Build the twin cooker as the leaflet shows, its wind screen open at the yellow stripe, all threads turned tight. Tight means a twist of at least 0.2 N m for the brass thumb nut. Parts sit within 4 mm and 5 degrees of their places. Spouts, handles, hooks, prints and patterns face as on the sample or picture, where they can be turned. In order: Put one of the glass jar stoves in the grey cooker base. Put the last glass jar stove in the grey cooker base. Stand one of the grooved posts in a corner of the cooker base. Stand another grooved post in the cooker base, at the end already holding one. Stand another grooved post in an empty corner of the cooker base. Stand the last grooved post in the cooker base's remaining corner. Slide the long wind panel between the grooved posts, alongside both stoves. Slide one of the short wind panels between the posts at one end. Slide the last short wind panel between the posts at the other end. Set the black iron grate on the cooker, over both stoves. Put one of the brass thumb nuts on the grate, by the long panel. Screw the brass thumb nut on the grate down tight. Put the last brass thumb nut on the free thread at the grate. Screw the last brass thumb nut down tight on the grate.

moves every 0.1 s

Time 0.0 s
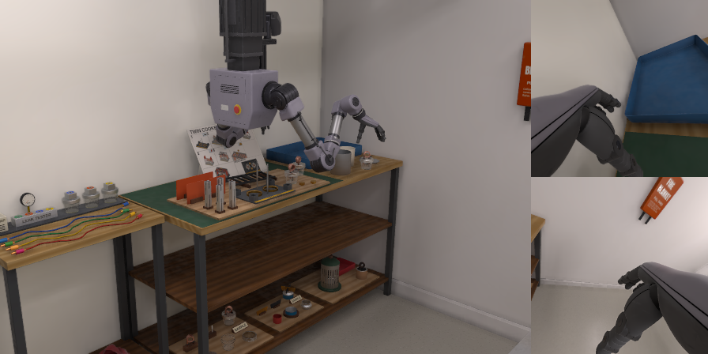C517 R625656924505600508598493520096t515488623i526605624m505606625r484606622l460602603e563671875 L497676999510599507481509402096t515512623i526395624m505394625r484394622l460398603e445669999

hold
R500498500 L500498500
R500492500e500492500 L500492500e500492500
R500484500e499483500 L500484500e500483500
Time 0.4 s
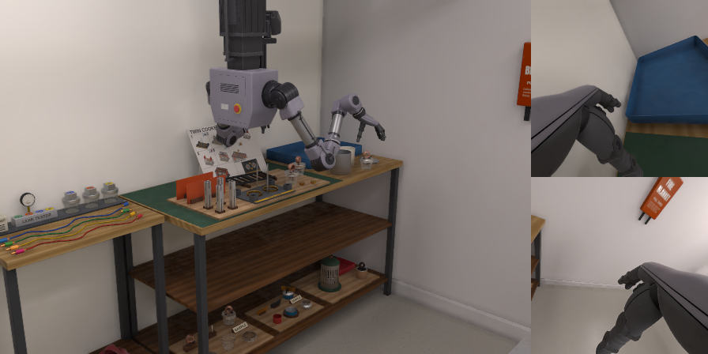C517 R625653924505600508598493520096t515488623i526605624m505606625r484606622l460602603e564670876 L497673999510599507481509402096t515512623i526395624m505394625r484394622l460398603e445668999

R500477500e500478500 L500477500e500478500
R500473500e503476503 L500473500e501477502
R500475500e503477502 L500475500e501478502
R500478501e501479501 L500478500e500479501
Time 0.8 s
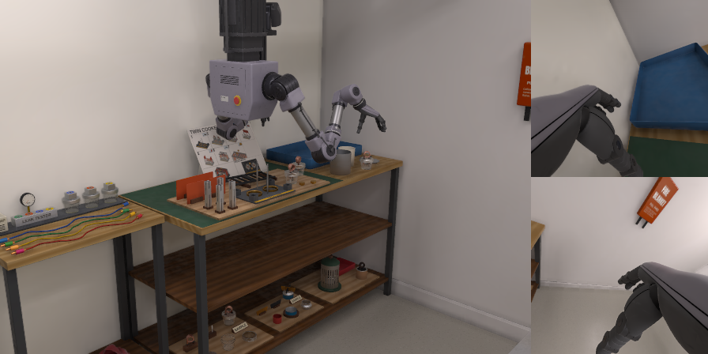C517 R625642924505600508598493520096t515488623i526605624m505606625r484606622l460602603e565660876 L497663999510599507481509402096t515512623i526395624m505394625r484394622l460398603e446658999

R500481500e499480500 L500481500e500480500
R500480500e500479499 L500480500e500479500
R500479500e500479499 L500479500e500479500
R500480500e500480500 L500480500e500480500
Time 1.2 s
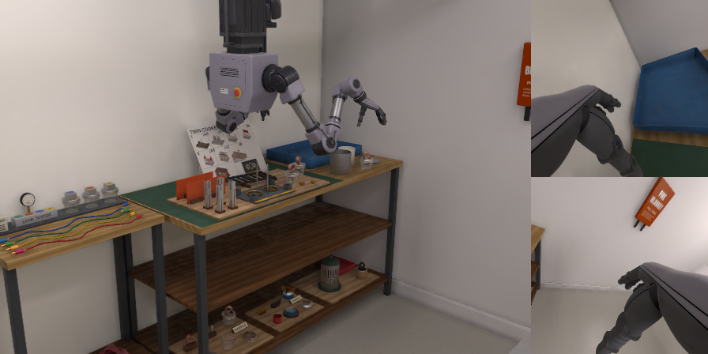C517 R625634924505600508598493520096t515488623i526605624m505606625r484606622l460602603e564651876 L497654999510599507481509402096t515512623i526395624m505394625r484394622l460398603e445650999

R500482500e498480499 L500482500e500480499
R500488500e495483496 L500488500e499482497
hold
L500500500
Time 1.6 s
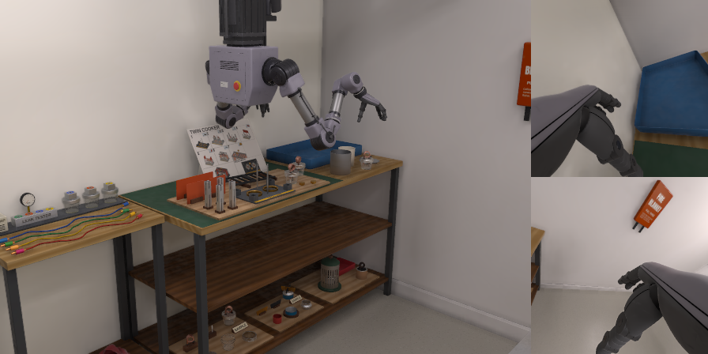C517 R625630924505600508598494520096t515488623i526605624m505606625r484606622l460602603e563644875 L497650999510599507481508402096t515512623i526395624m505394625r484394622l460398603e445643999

hold
hold
hold
R503503499501503500500t500502501i500498501m500498500r500498500l500499501
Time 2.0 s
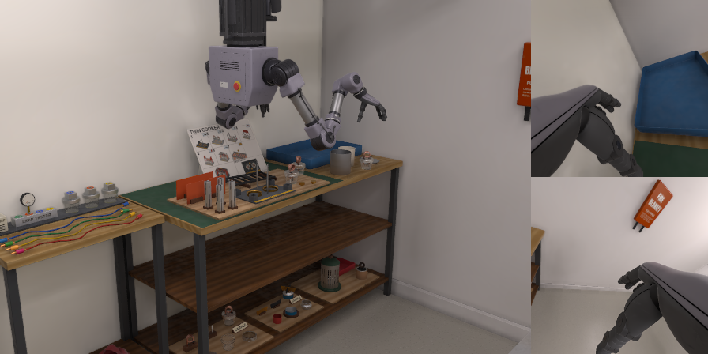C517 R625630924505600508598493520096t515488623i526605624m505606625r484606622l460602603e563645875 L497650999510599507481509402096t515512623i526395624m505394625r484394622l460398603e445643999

R507508497502506500500t500505502
R512516495504511500500t500501500i500499500m500499500r500499500
R517522493505515500500m500499500
R519525493506517501500
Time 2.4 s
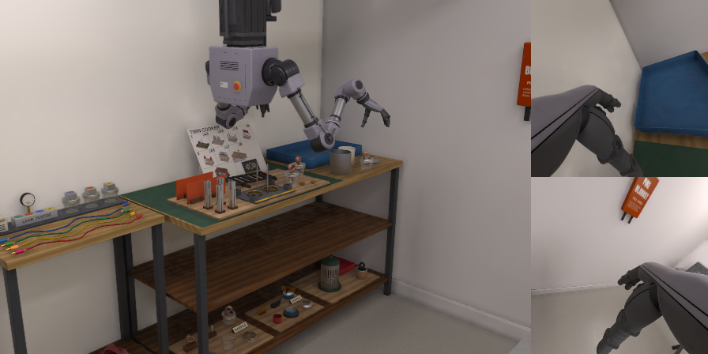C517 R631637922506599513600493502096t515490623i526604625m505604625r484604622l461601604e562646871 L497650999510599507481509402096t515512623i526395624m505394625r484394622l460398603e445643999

R520526492506518500500
R520527492506518500500
R520528492506518500500
R520526493506518499500
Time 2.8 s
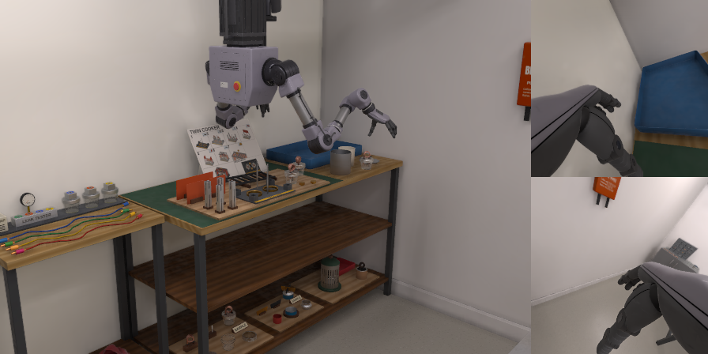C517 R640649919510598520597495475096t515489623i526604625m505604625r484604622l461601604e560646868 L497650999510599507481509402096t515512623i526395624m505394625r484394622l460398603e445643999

R519526493506518499500
R519527493506518498500
R520527492506518498500
R520527492506518498500
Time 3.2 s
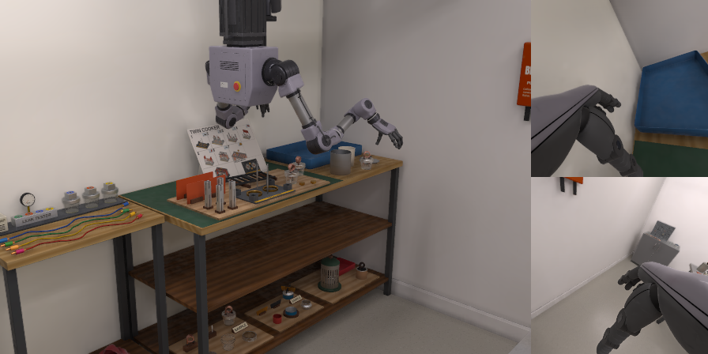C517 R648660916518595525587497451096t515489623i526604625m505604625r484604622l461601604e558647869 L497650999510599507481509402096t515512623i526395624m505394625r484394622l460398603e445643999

R520527493506519497500
R519527493505519497500
R518526494505518497500
R519525493505518496500
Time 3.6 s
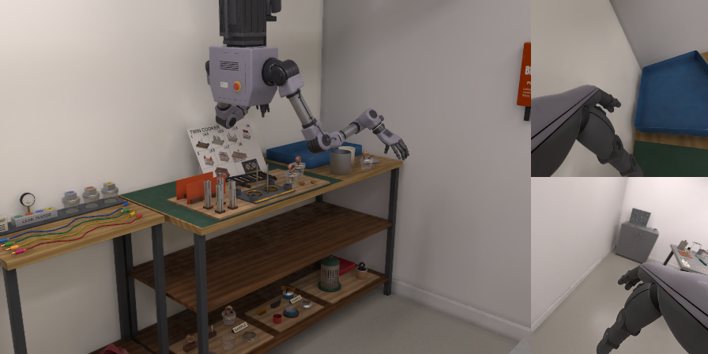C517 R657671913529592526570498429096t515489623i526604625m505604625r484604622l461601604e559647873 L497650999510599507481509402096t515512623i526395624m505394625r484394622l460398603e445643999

R518524494505517496500
R513519496504512498500
R508513497502508499500
R504506498501504499500
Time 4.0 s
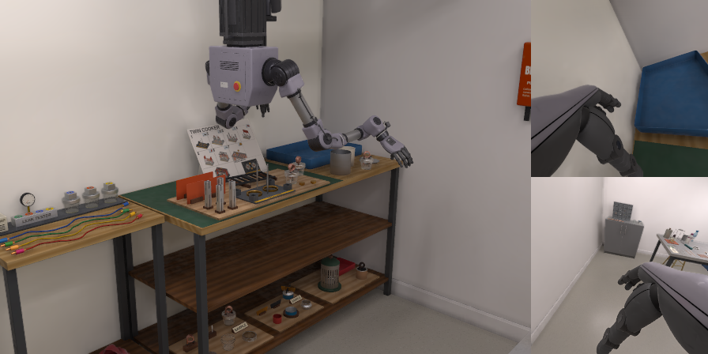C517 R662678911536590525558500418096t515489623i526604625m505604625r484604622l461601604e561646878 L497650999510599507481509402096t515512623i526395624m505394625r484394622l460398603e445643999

hold
hold
hold
B499498501
B498490505
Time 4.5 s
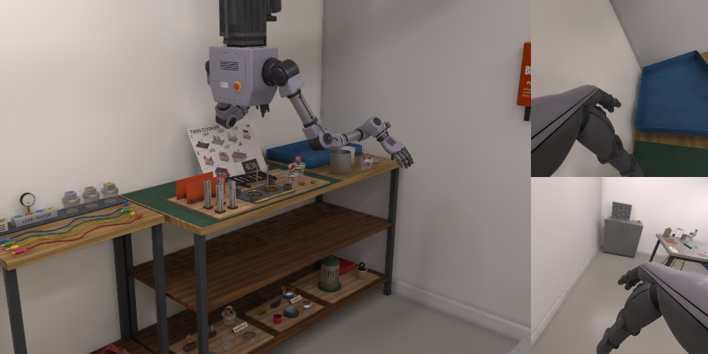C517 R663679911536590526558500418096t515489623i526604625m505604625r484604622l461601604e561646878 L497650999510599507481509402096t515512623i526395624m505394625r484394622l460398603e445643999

B495479510
B492468515
B490458519
B488449523
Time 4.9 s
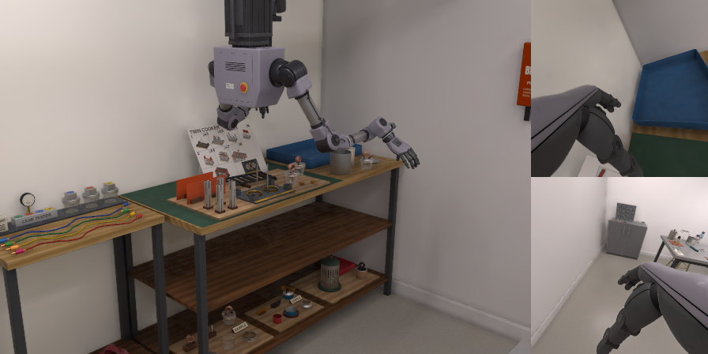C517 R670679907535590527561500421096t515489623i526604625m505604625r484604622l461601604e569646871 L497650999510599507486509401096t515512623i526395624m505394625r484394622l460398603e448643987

B487442527
B486437530
B485435531
B485435530
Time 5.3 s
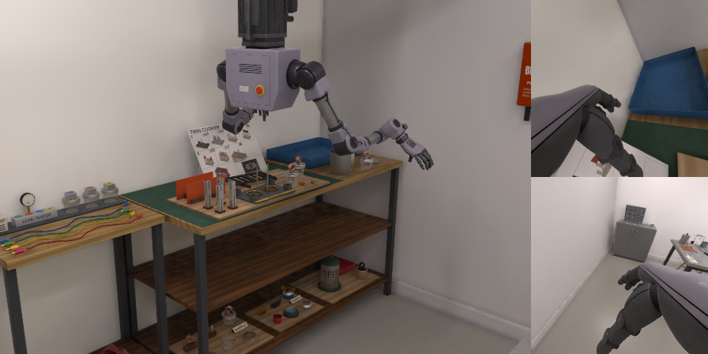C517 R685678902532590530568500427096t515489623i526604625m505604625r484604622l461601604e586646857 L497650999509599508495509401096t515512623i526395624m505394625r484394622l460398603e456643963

B485434531
B487438529
B488443527
B489451523
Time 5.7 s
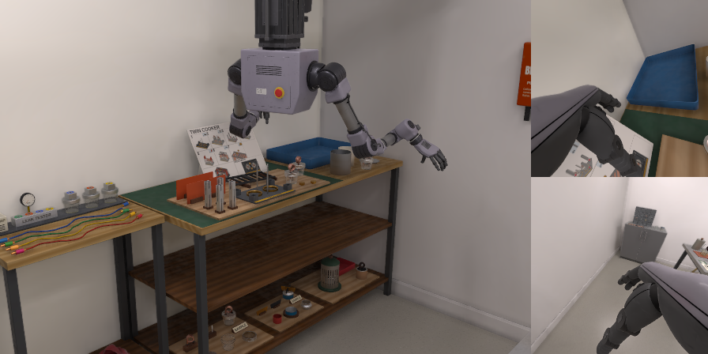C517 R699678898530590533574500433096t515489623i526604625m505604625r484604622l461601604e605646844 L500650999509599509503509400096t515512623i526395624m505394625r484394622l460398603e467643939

B490458520
B492468515
B495479510
B497490505
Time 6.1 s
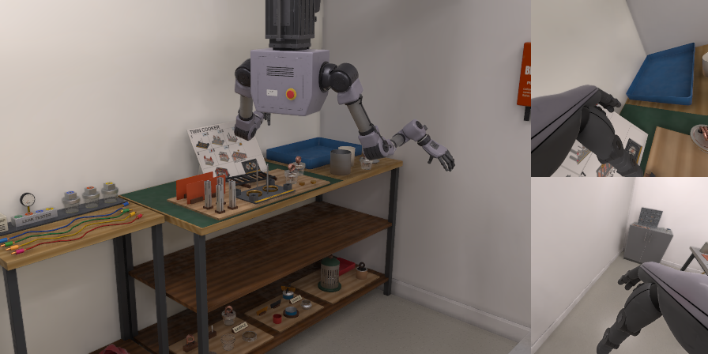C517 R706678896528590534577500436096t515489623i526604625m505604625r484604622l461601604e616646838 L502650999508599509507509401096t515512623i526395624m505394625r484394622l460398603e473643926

B499498504
B499500509
B499498517
B498496525
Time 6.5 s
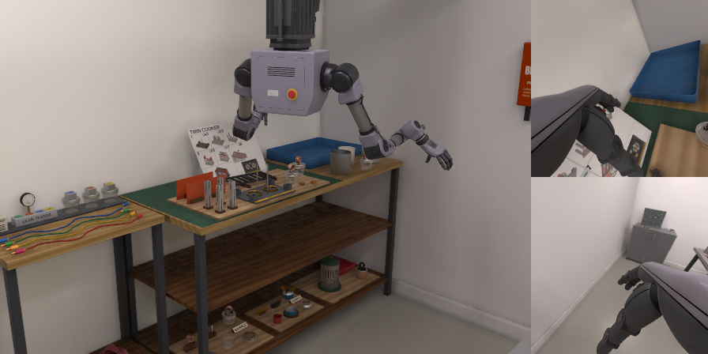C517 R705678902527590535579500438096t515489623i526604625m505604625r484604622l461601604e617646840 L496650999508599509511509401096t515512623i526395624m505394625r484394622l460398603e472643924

B498495533
B497494542
B496494548
B496493555
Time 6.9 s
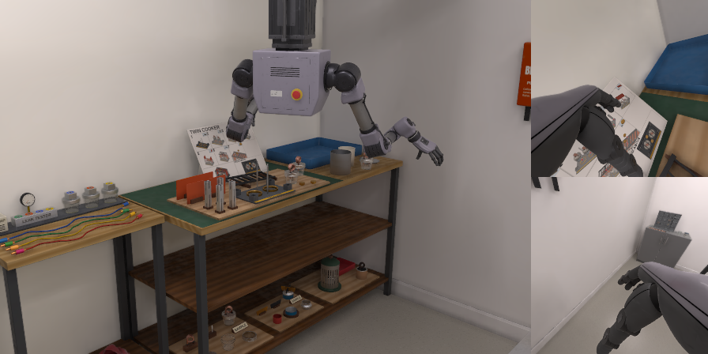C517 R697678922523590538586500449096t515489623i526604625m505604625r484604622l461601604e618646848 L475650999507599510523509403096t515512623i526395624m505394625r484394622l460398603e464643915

B496491561
B495490566
B495490572
B495490574
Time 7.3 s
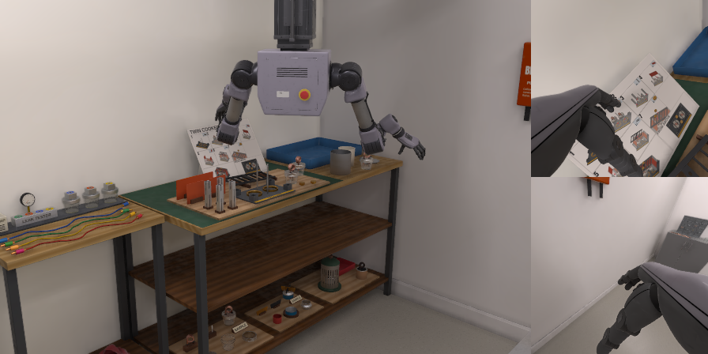C517 R681679951515590541594500467096t515489623i526604625m505604625r484604622l461601604e618646863 L445650996505599512542509410096t515512623i526395624m505394625r484394622l460398603e454643899

B495489580
B494489582
B494489583
B494488586
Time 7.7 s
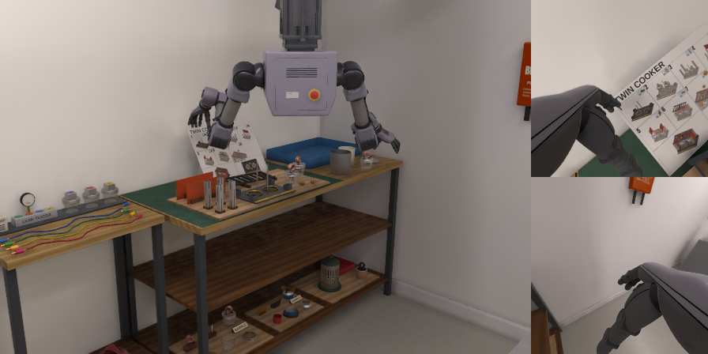C517 R653678982504590544600500491096t515489623i526604625m505604625r484604622l461601604e613646880 L414650969502599512562509422096t515512623i526395624m505394625r484394622l460398603e446643877

B494488587
B494488587
B494488585
B495489583
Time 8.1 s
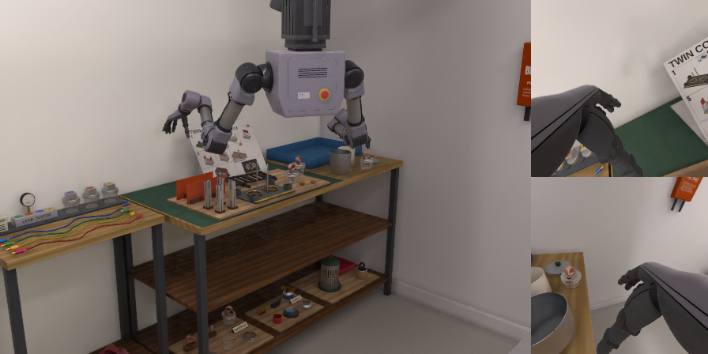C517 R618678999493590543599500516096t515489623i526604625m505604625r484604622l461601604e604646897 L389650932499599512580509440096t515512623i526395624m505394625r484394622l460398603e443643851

B495489579
B495490577
B495490572
B495491567
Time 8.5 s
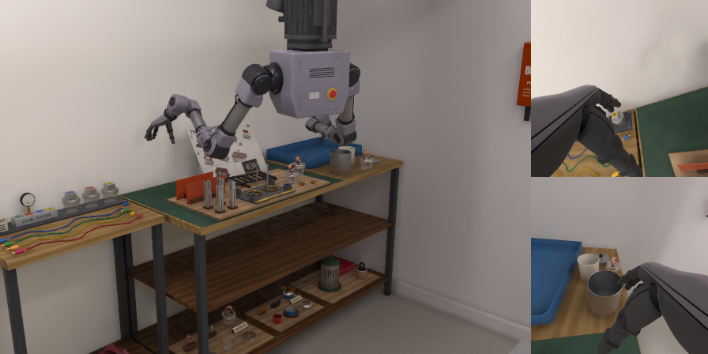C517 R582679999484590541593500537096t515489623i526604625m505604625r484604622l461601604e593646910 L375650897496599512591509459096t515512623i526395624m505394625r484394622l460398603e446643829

B496492561
B496492557
B496493549
B497494543
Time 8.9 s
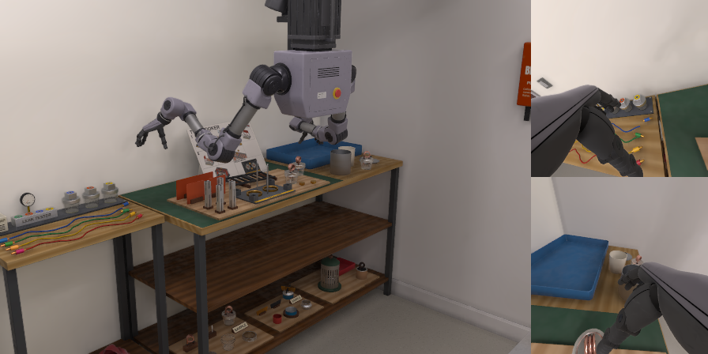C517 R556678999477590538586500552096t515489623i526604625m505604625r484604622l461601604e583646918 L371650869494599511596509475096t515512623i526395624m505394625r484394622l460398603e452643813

B498495535
B498497527
B498498520
B499499512
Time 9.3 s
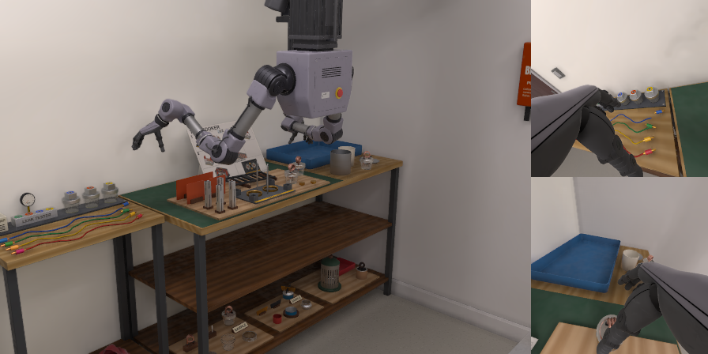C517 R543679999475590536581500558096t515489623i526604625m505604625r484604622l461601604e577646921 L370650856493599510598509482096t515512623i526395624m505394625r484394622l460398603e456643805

hold
hold
hold
hold
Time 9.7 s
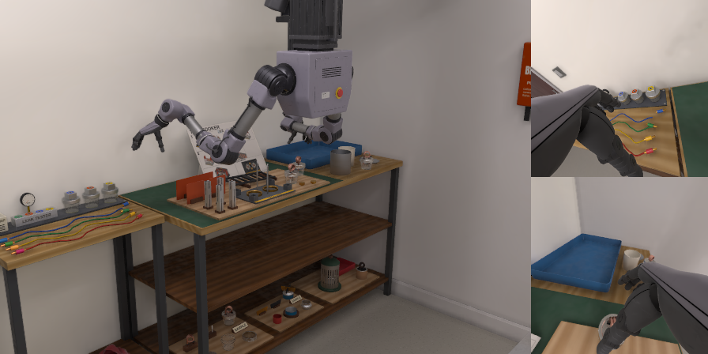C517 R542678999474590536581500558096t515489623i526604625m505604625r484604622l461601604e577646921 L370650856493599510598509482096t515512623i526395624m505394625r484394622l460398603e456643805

R501505500
R501511500500501500500
R503521500500502500500
R503529501500503500500
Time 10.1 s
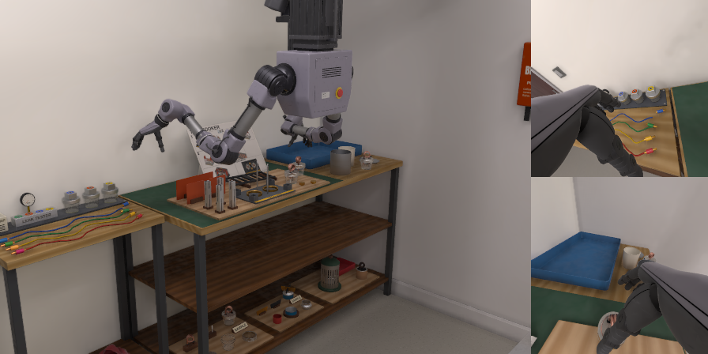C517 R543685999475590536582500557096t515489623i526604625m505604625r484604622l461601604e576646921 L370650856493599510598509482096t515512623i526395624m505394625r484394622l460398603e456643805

R504534501500503500500
R503536501500503500500
R503536500
R501534500500501500500
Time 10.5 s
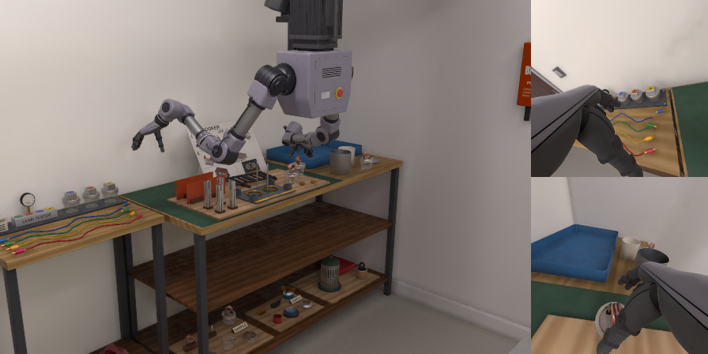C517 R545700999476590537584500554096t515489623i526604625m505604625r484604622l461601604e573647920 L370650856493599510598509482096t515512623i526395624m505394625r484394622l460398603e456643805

R501530500
R500525500
R500519500
R500513500
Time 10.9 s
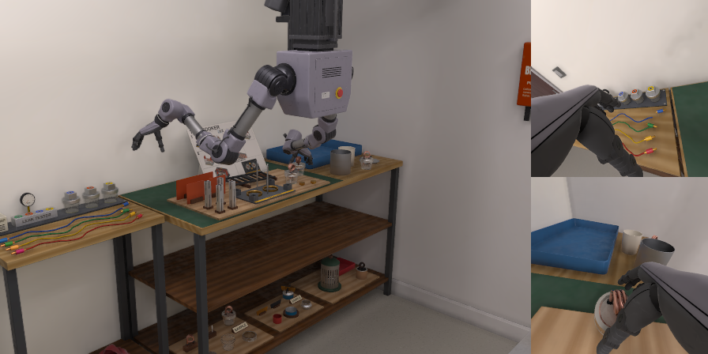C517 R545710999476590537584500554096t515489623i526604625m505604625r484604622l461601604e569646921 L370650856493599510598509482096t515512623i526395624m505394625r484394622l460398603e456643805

hold
hold
R500500500
hold
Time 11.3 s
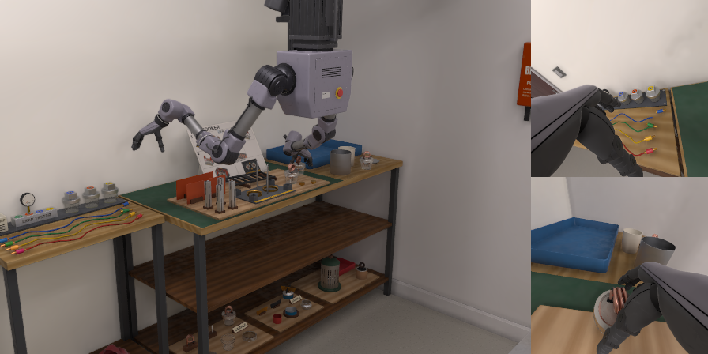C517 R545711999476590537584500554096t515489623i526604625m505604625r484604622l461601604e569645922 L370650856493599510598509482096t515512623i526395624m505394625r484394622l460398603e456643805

Rt500504501i500495501m500498500r500499500
R500502500t500507501i499492501m500495500r500495500l500498501
R500504500m500495500
R500503500i500495500m500495500r500495500
